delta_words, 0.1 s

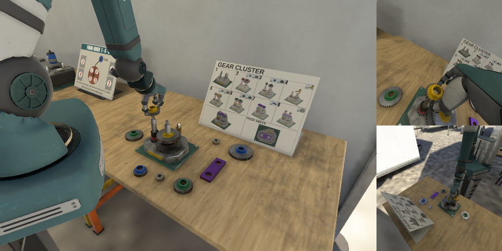R -133 354 678, -21 96 18, 64 -1 77, 27, tips 15 18 124, 16 75 125, 6 45 62. Base. Camera 529, -1 53 85, 100 2 0

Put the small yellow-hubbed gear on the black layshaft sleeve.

R left 2 away 1 tipaway 0 close 15t501521496i502482497 B500500500
